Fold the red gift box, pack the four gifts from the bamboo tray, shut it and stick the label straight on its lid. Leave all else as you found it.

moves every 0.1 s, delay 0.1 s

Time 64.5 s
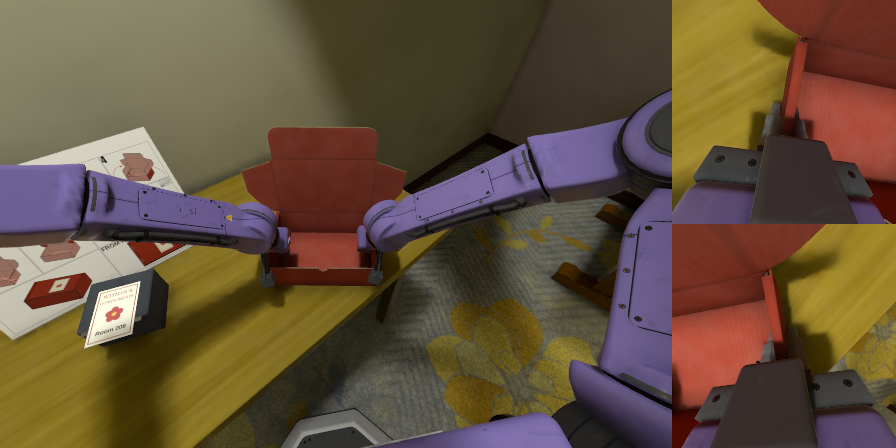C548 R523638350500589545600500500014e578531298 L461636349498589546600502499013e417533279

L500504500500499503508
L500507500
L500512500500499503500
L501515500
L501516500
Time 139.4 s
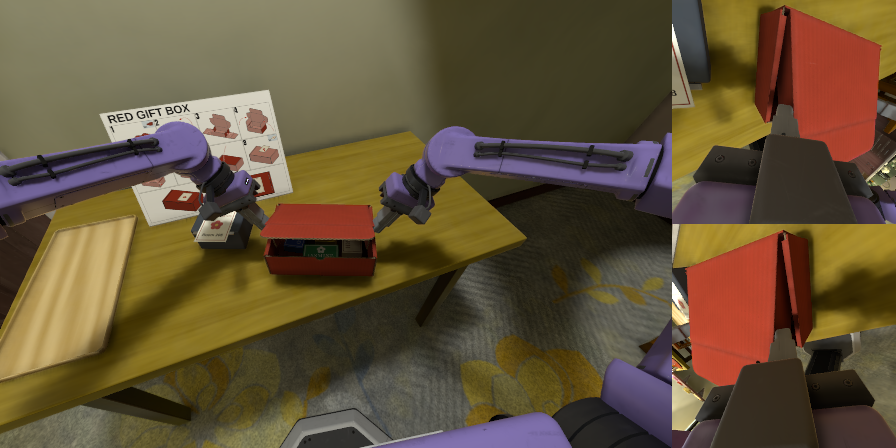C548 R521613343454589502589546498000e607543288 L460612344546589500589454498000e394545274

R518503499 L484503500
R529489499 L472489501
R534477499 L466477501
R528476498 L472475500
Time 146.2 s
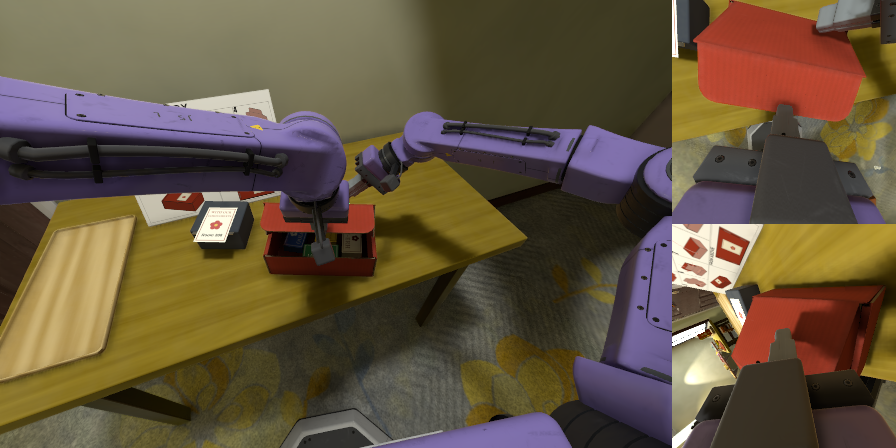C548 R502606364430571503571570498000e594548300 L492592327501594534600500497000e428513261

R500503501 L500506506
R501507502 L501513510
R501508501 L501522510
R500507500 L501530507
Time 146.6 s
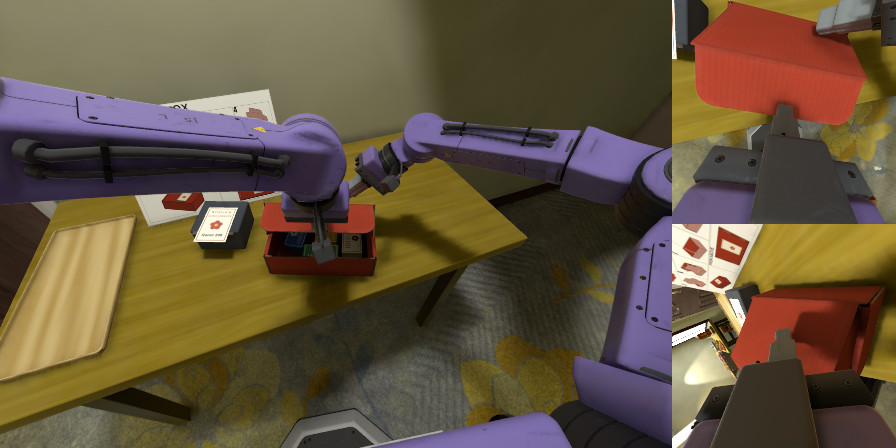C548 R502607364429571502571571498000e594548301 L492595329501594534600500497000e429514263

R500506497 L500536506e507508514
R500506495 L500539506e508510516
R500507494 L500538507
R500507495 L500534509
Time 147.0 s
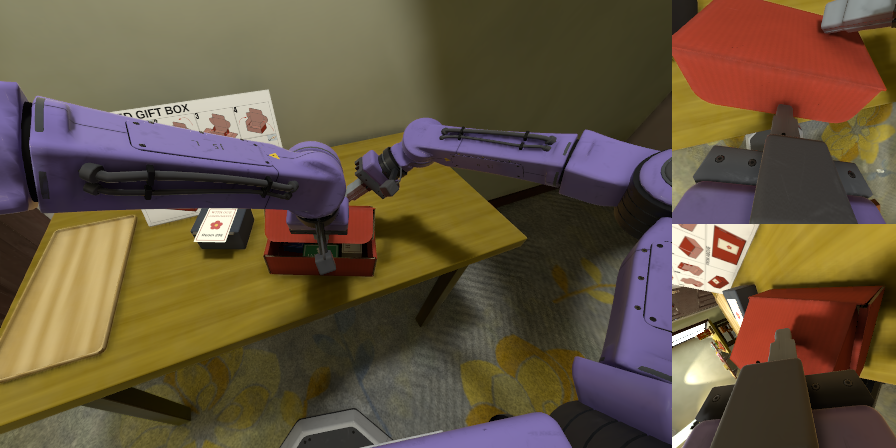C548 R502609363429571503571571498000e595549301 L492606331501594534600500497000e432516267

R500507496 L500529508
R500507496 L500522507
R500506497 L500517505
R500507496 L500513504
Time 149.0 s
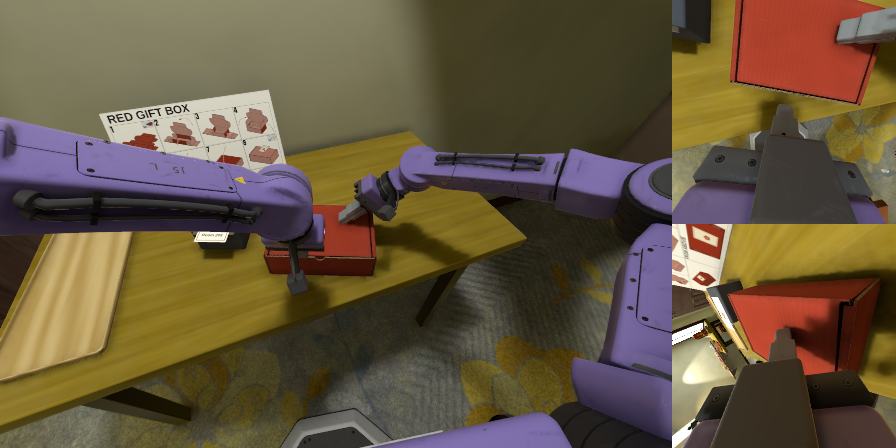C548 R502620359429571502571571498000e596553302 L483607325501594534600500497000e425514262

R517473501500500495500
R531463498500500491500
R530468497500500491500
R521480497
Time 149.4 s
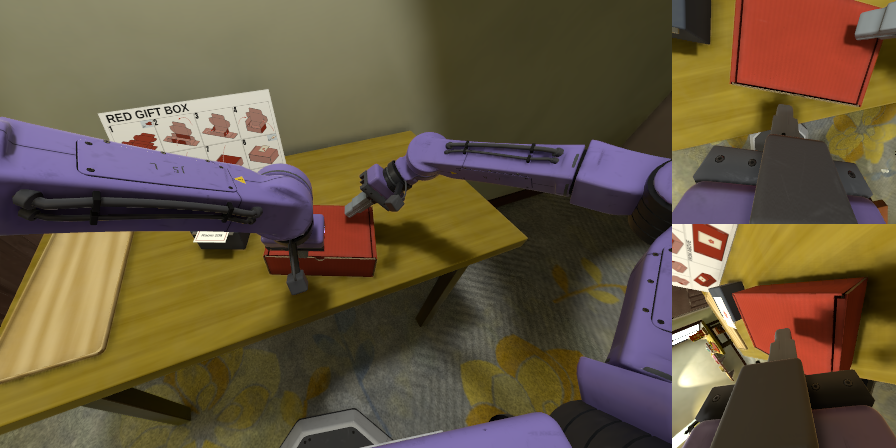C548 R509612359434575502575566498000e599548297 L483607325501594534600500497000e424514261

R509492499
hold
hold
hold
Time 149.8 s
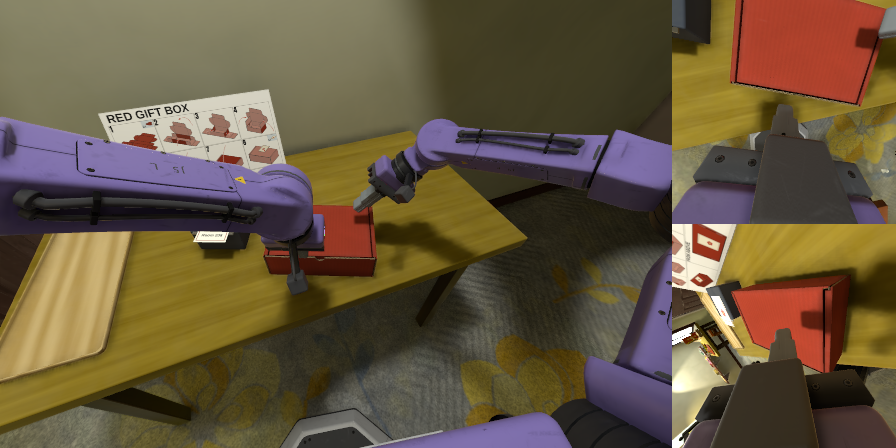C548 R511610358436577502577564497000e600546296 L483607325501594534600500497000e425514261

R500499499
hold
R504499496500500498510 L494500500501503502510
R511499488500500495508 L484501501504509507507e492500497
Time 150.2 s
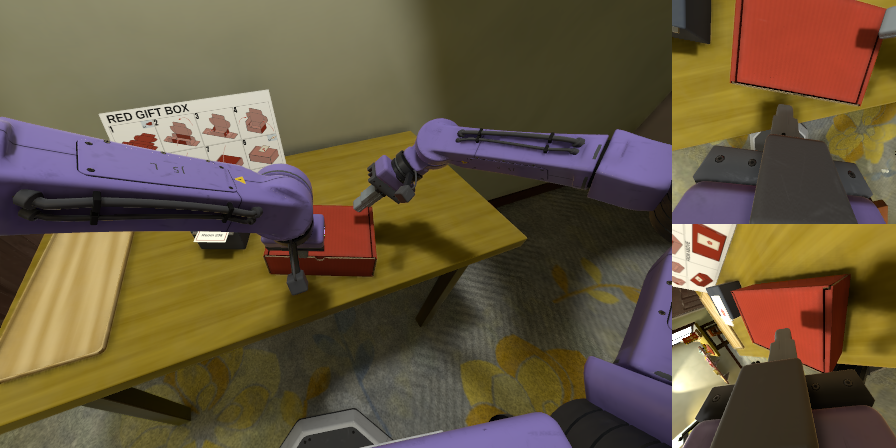C548 R511610358436577502577564498003e600546296 L482607325501594534600500497011e424514261

R521497477500500491516 L475502502506514511500
R531495466500500487500 L469502503508518514505
R539494459499500484516e522481466 L467502503508519515507
R544494454499500482500e523482462 L466502503508520515500
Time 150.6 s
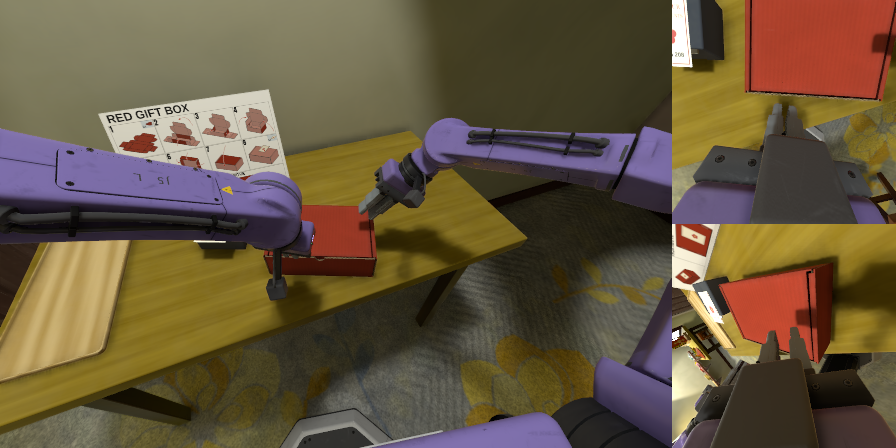C548 R519609350445583502583555498030e604541289 L474608326495591541597513481011e421513259

R547493453499500480512e523484460 L467503503508520515503
R547493452499500480500 L466503503508520515500
R547493452499500480511e523494461 L466503503508520516504
R547493451498500480500e528509464 L466502503508520516500
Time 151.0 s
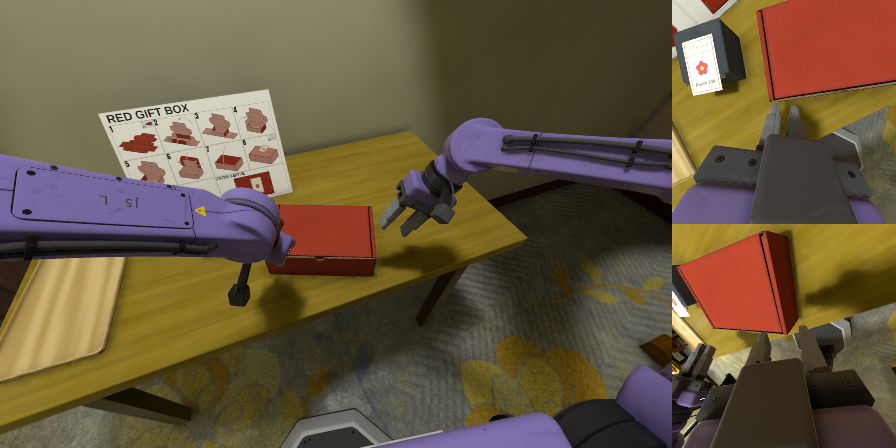C548 R533606336462593502593538497053e612537277 L464609327491586550588530463018e416513256

R544494455499500481507e529521470 L467503504508520516503
R538495461499500483500e526527477 L468502504508520515500
R528496472499500487500e519522484 L468502504508519515504
R517497483e510514492 L467502503508519515500
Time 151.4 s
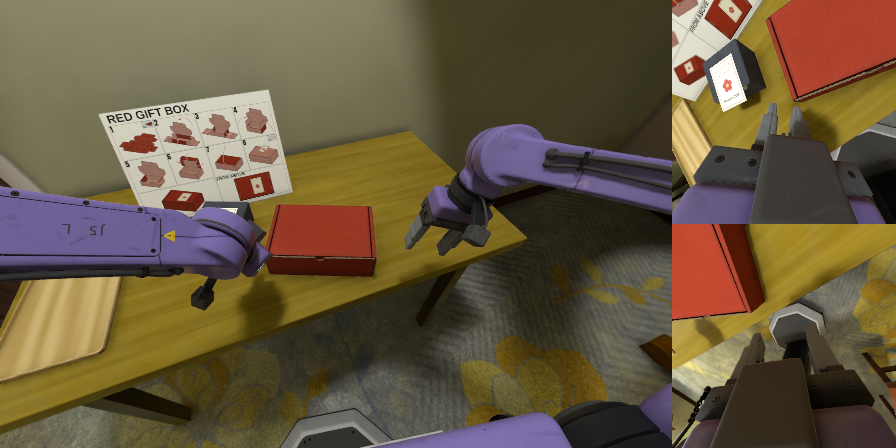C548 R545605323479598501598521496060e620544268 L454609328489580559572547449025e410513252

L467502504508519516503
L468503505508520516500
L469503508508520516504
L469502511508520515500
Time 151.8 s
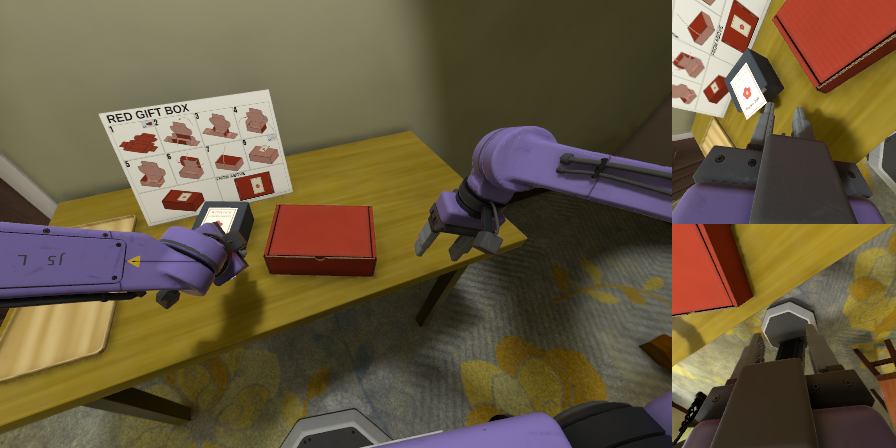C548 R547604321482598501598518496060e621546267 L444610330490573568551562441032e403516249

L469502513508520515504
L468502514509520515500
L467502512509520515503
L466501509509520515500
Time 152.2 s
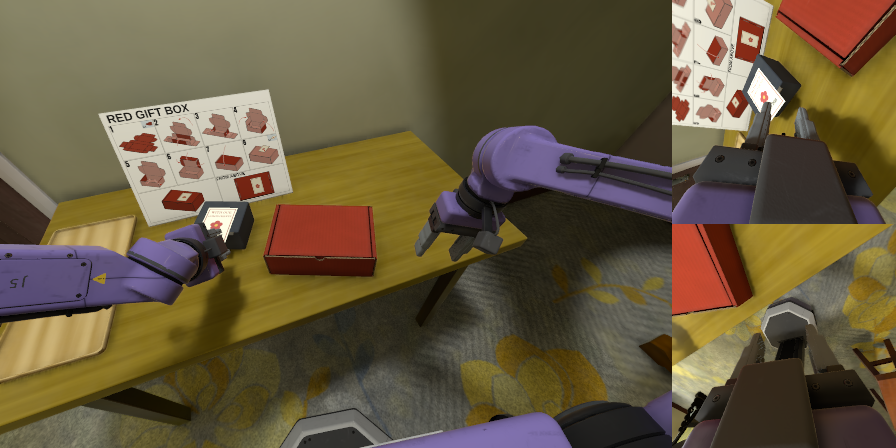C548 R547604321482598501598518496060e621545267 L434610334494565575528574438039e393521245

L468503505508519515503
L471508503508518514500e466529480
L479516501506514512500e465536488
L489524501e468540499
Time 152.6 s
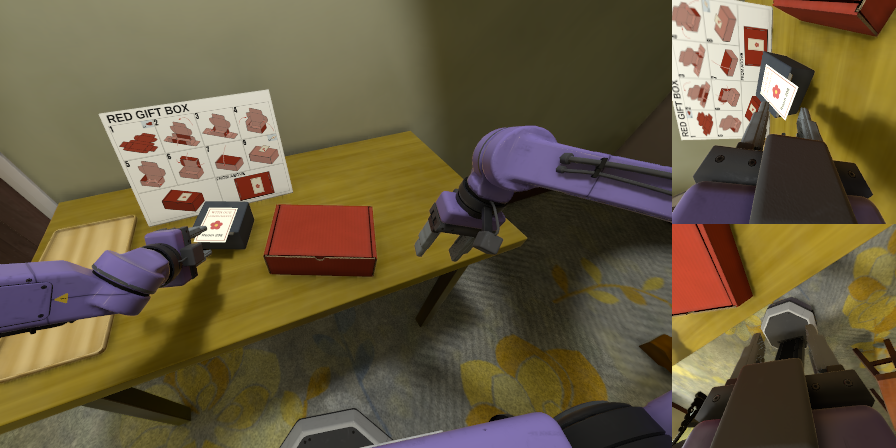C548 R547604321482598501598518496060e621546267 L425612336500559581504581441042e383529240

L496524501502504504500e478533506
L499518500e488521507
hold
hold
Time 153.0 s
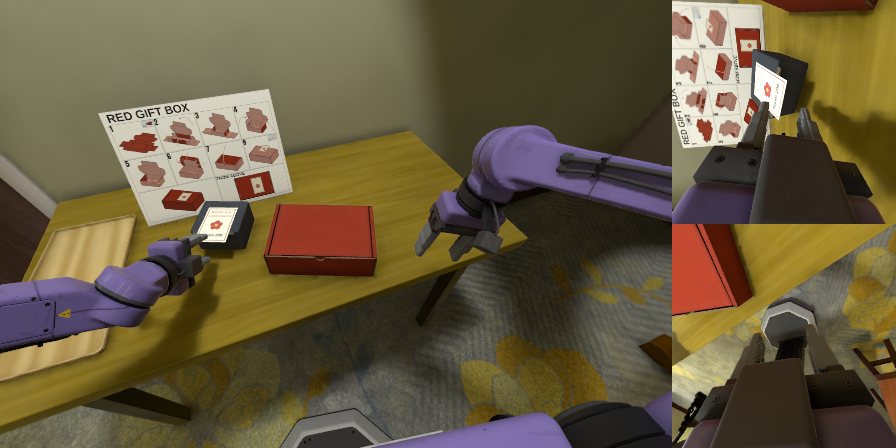C548 R547604321482598501598518496060e621545267 L424619335501557582499582443042e378537241

hold
hold
hold
L500503508
L500506516
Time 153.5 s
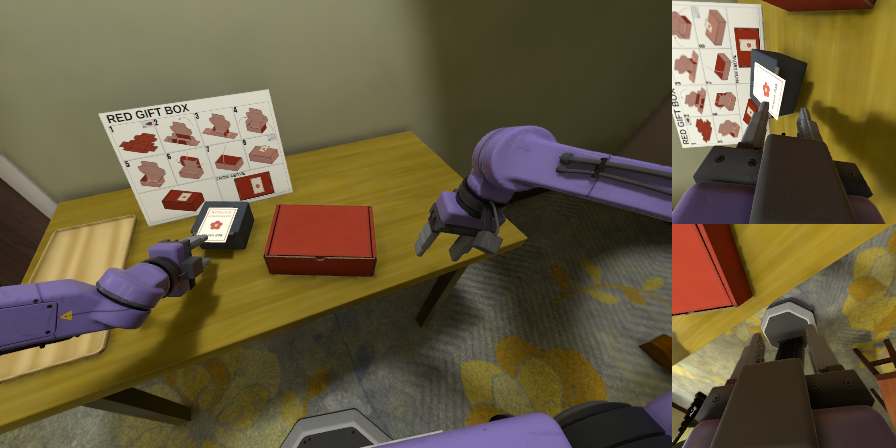C548 R547604321482598501598518496060e621545267 L424619335501557582499582443042e378537241

L500508524
L500509526
L500507522
L500505517
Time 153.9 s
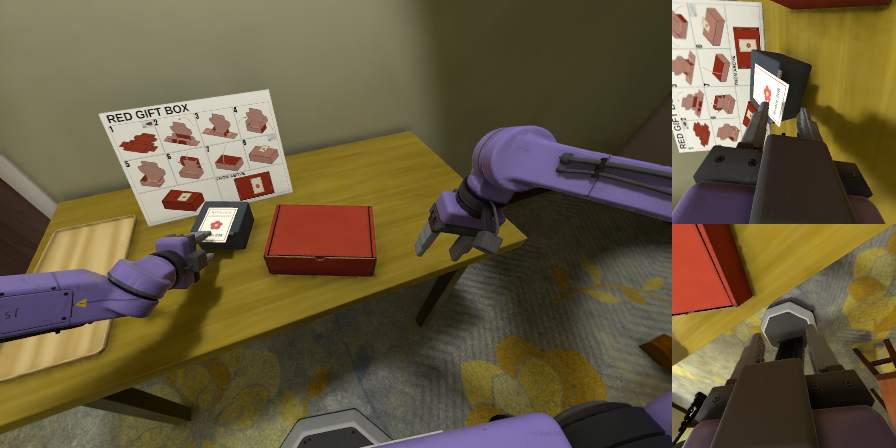C548 R547604321482598501598518496060e621545267 L424621342501557582499582443042e380538248

L500503512
L500502510500500500476
L500500507
L500497504500500500469
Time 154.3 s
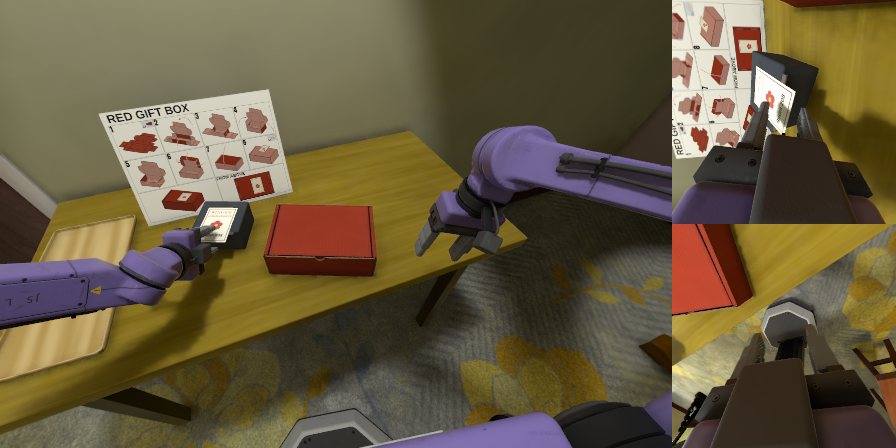C548 R547604321482598501598518496060e621545267 L424622346501557582499582443018e381539251

L500495502
L500499500
L500503498
hold
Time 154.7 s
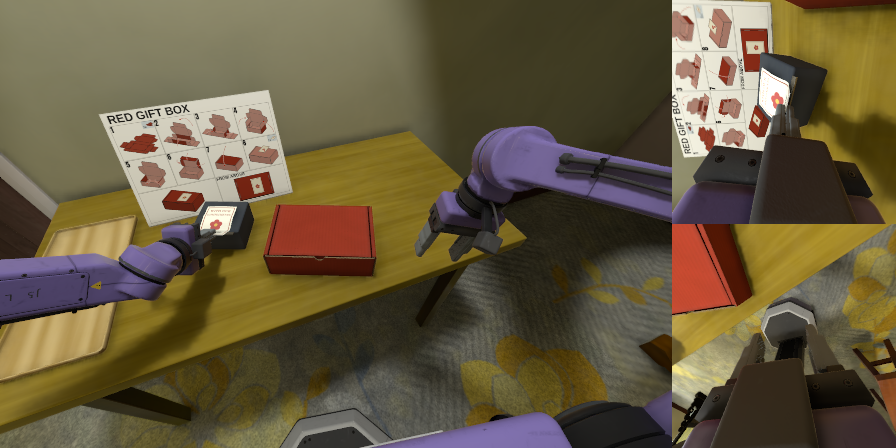C548 R547604321482598501598518496060e621546267 L424619348501555583499583445000e380538251

hold
hold
hold
L500500498
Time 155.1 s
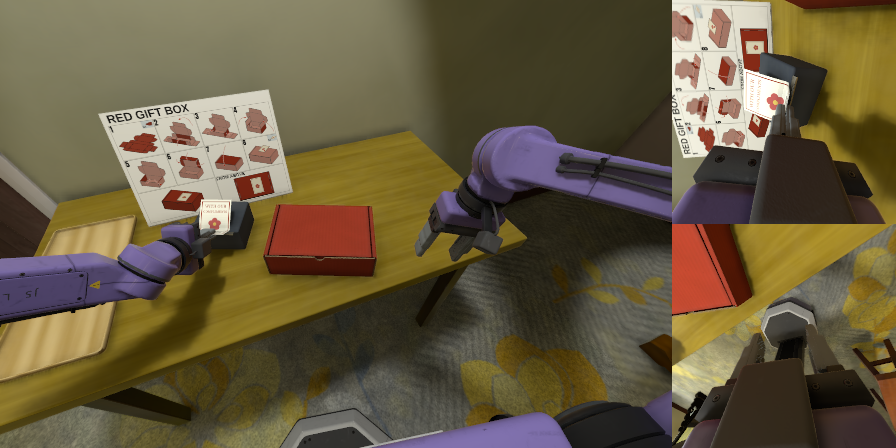C548 R547604321482598501598518496060e621545267 L424619348501556583499583444000e381538251

L500496499
L500492499
L500487500
L500481501
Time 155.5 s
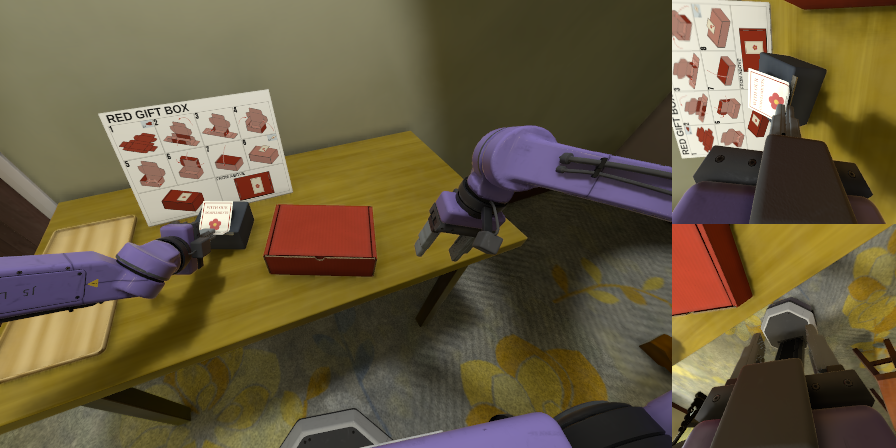C548 R547604321482598501598518496060e621545267 L424618347501557582499582443000e382535249

L500474501
L500463501
L501453500
L504449500
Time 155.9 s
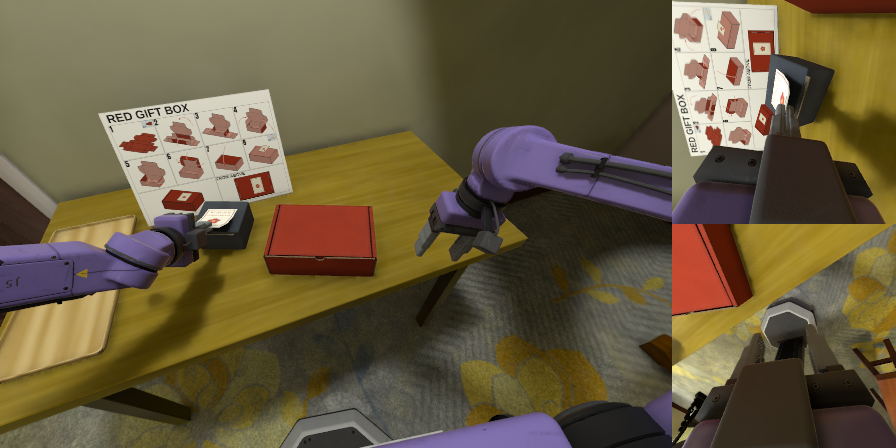C548 R547604321482598500598518496060e621545267 L424610347501557582499582443000e386528245

L511451500
L525462500e537465491
L540475499e537472503
L554488498e537479515
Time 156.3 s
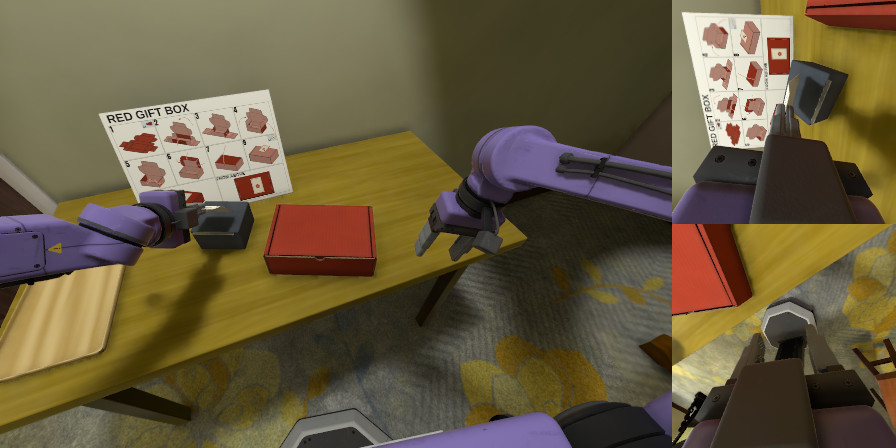C548 R547604321482598501598518496060e621545267 L428596348501557582499582443000e396517241

L563497498e538485523
L568502498e541488527
L571503497500501500500e545489527
L571503497
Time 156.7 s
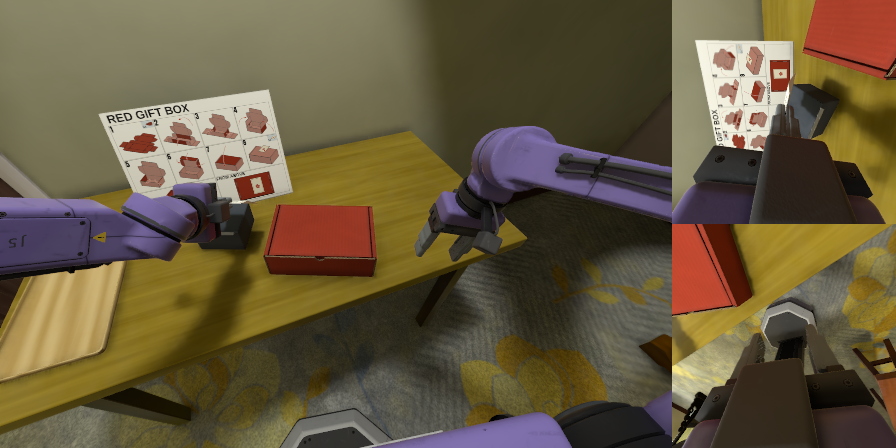C548 R547604321483598501598517496060e621545267 L447594347501557582499582443000e409512248

L572503497
L571503497
L572503497
L571503497
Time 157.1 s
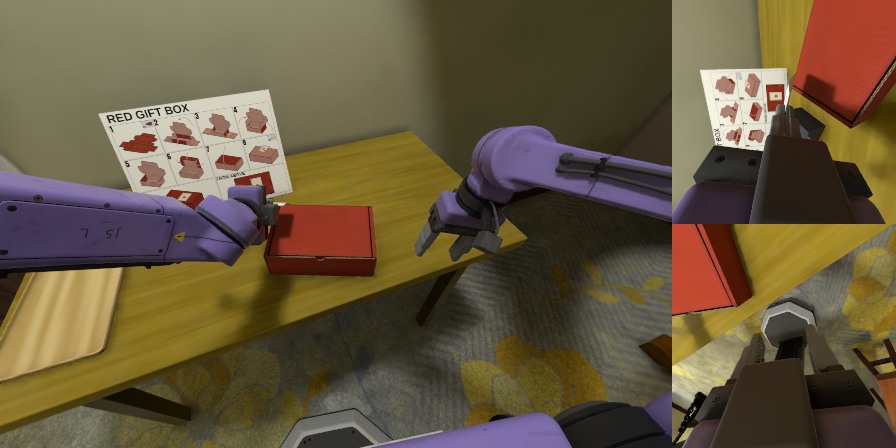C548 R547604321483598501598517496060e621545267 L468595347501557582499582443000e425510255

L570503497500501500500
L562503497
L551502497
L533502498
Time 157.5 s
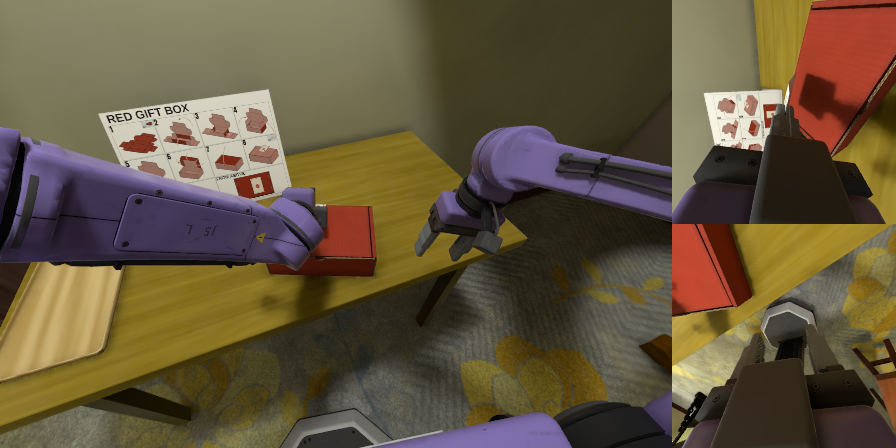C548 R547604321482598501598518496060e621545267 L489596346501557582499582443000e441511258

L518501499
hold
hold
hold
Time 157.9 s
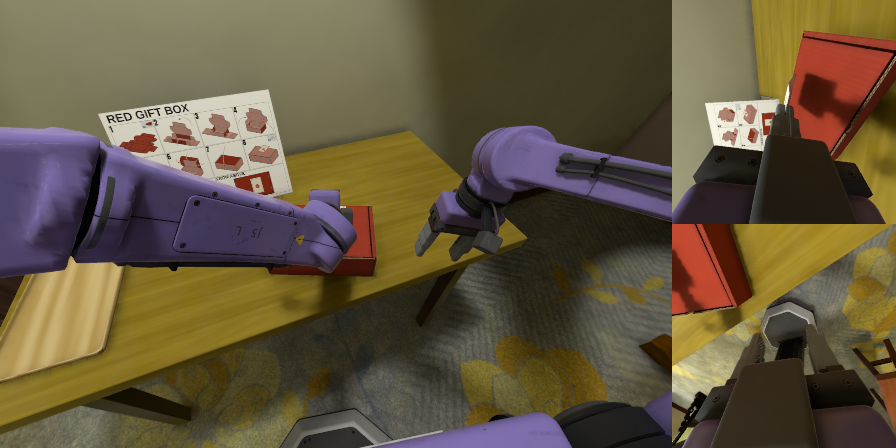C548 R547604321482598501598518496060e621545267 L495596345502557582498582443000e444511259

hold
L499508503
L499517507e502509513
L499521507e503510516
L500519506e503509514
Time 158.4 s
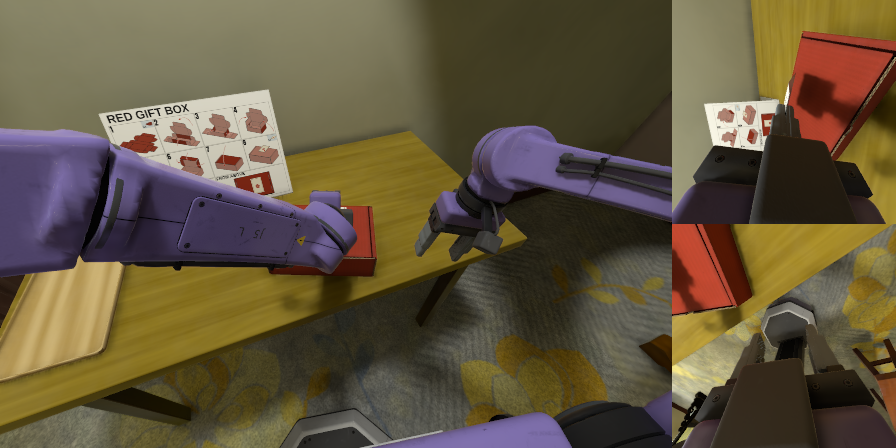C548 R547604321482598501598518496060e621545267 L495599347502557582498582443000e445513262

L500515502e504506510
L500514499e504505507
L500515494
L499519491
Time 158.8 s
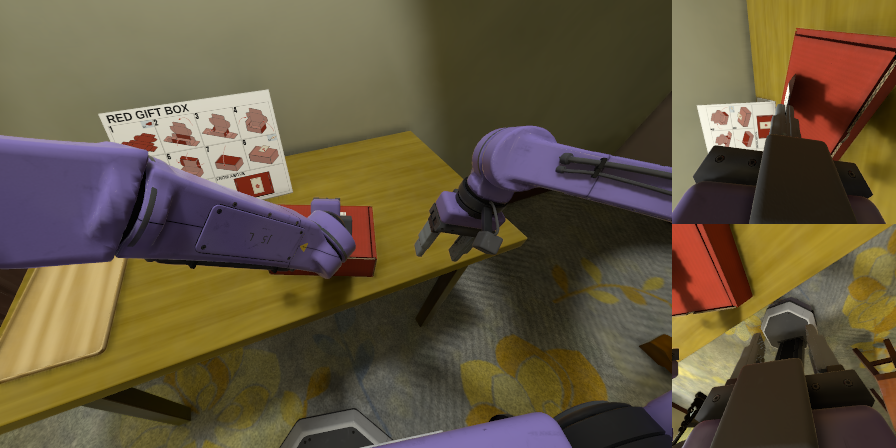C548 R547604321482598501598518496060e621545267 L495604347502557582498582443000e446515264

L499524488
L499528487e501511514
L500527488e496514519
L500524490e494514518
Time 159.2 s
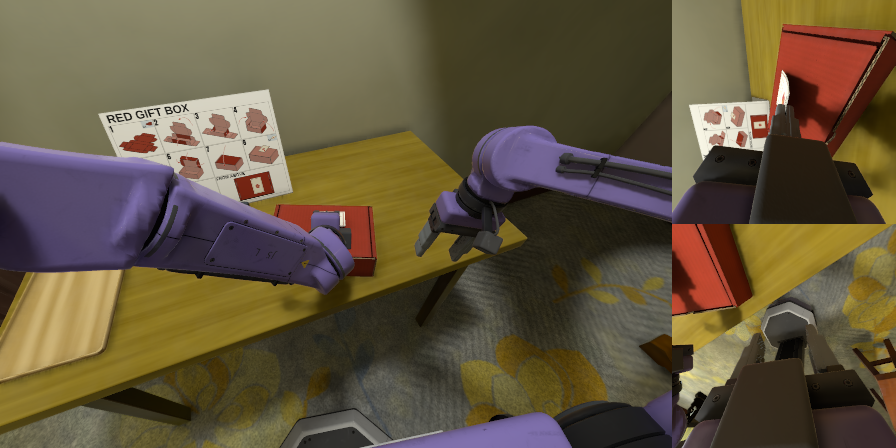C548 R547604321482598501598518496060e621545267 L495611344502557582498582443000e447518268

L500518493
L500512495500500500514
L500506496
L500500495
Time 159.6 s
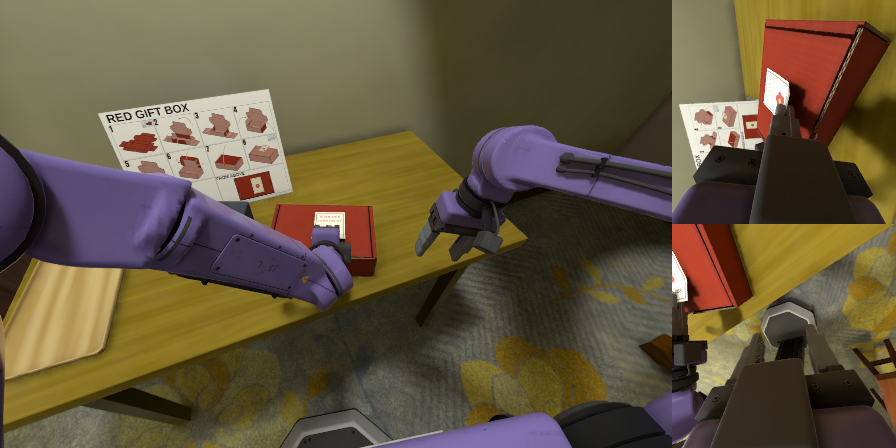C548 R547604321482598500598518496060e621545267 L495616342502557582498582443014e447520271

L500498495
L499497494
hold
hold
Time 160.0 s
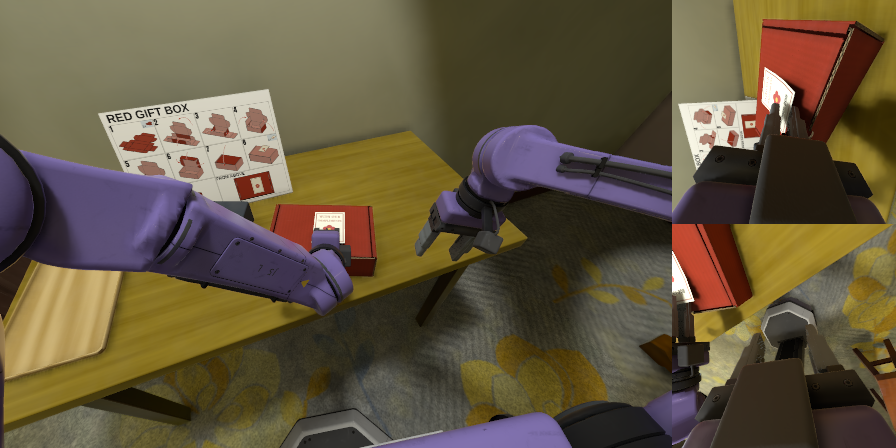C548 R547604321482598501598518496060e621545267 L495616340502557582498582443014e447520270

L500500498
hold
hold
L500495492499500500500
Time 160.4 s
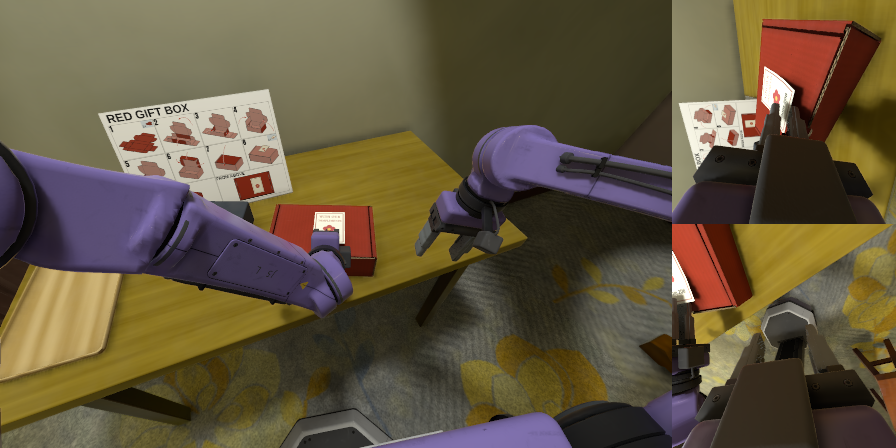C548 R547604321482598501598518496060e621545267 L495616340502557582499582443014e447519270

L500491488498500500492
L500489499492500500500
L500490518487500500495
L501495536486500500500
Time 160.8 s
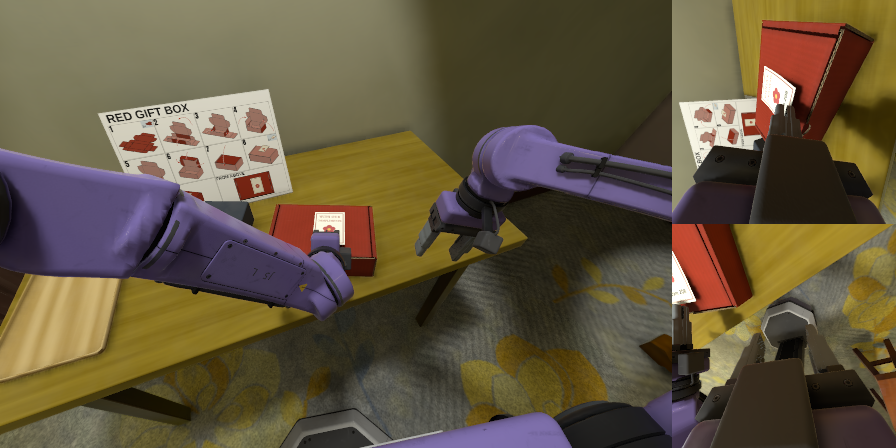C548 R547604321482598501598518496060e621545267 L495614338502560580498580440000e444517268

L502501547489501500500
L502506551e495523526
L502510551
L501511545
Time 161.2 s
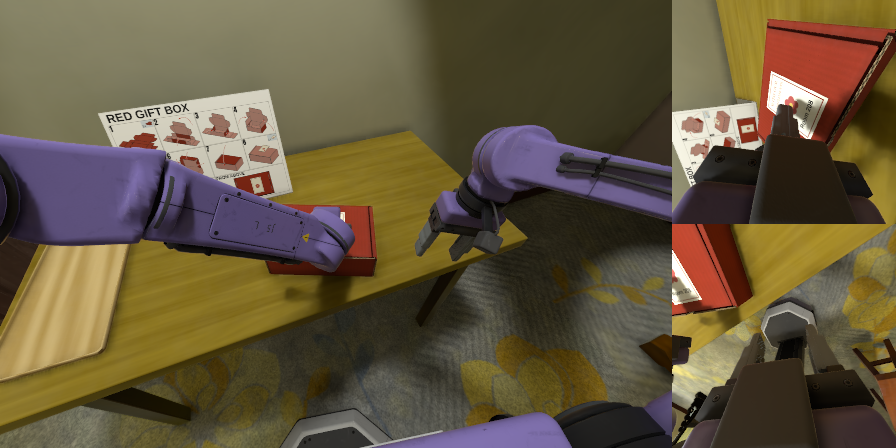C548 R547604321482598501598518496060e621545267 L495614351502569572498572431000e442523274

L501511538
L500513525
L500516513
L500513505
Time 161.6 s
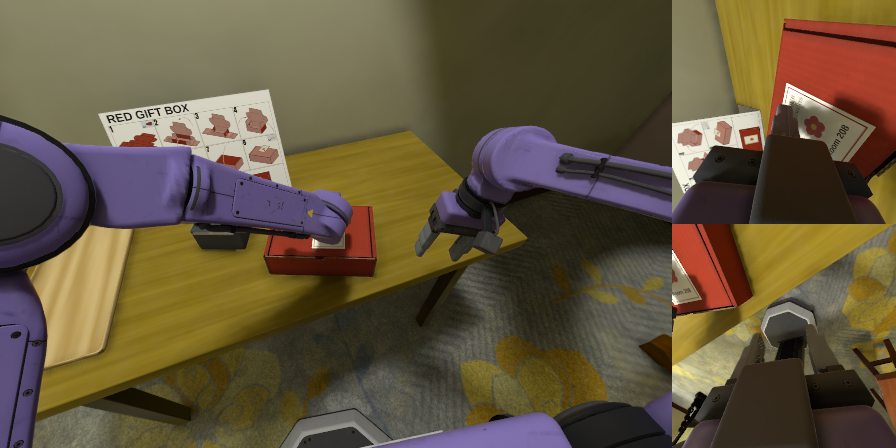C548 R547604321482598501598518496060e621545267 L496618362502570572498572430000e444529280

L500508501
L500499499
L500493495
L499492480499500500500e495487490
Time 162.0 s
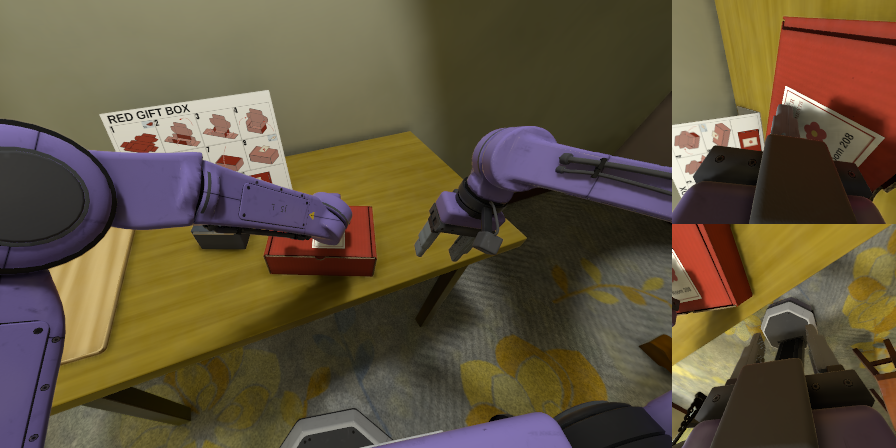C548 R547604321482598501598518496060e621546268 L496620363502569572498572431000e444530280

L499494466e495483486
L499503467
L499511478
L499513491
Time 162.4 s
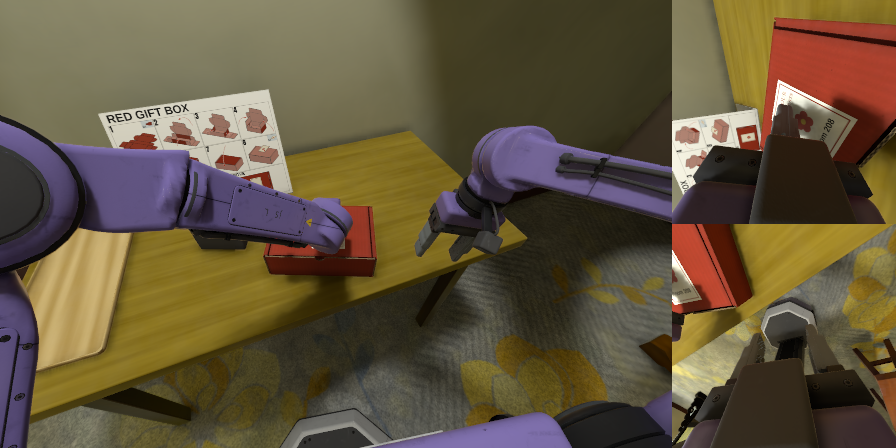C548 R547604322482598501598518496060e621545268 L496618355502569572498572431000e444526277

L499509498
L500499498
L500492495
L499491481
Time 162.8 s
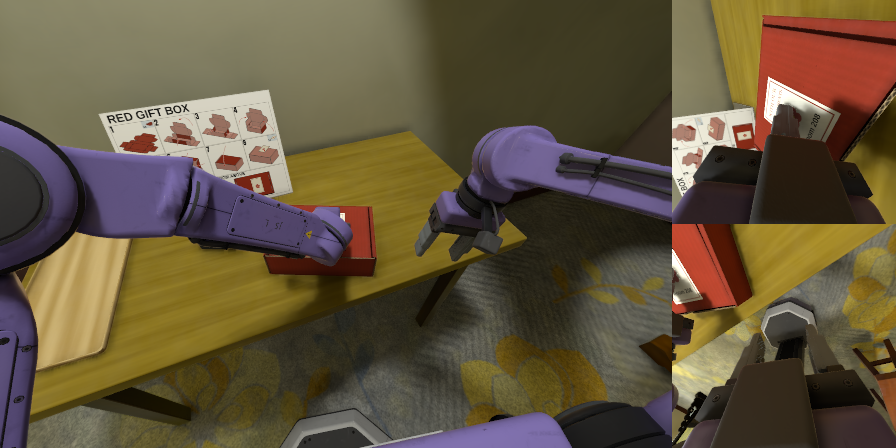C548 R547604321482598501598518496060e621545267 L495620354502569572498572431000e444525277

L498494467
L499503468
L499512478
L500513491
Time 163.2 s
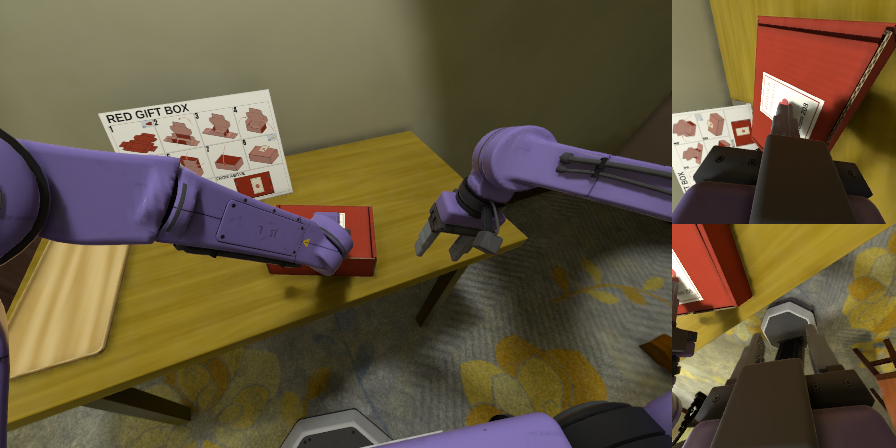C548 R547604322482598501598518496060e621545268 L495618346502569572498572431000e444522273

L500508498
L500498498e497499500
L500492497
L500491497
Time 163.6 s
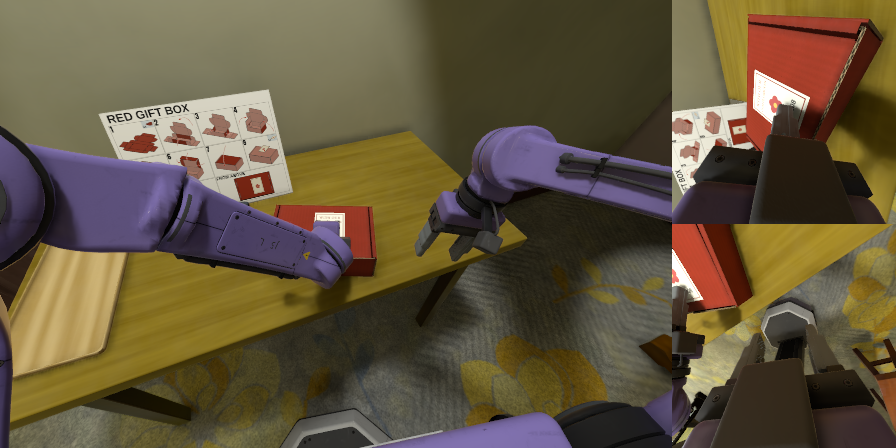C548 R547604321482598501598518496060e621545267 L495620344502569572498573431000e444522273

hold
hold
hold
hold
